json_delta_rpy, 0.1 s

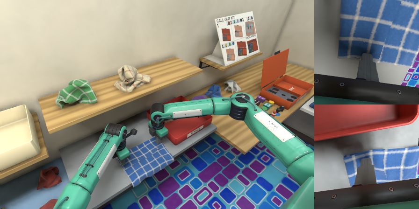R 694 -86 865, 0 0 -100, -100 -1 0, 0. L 691 130 865, -1 -1 -100, -100 -1 1, 0. Base. Camera 183 281 1605, 64 -46 -61, -58 -81 -1

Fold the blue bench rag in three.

{"right": {"position": {"x": 1.2, "y": -0.1, "z": -1.5}}, "left": {"position": {"x": 1.0, "y": 0.0, "z": -1.4}}}
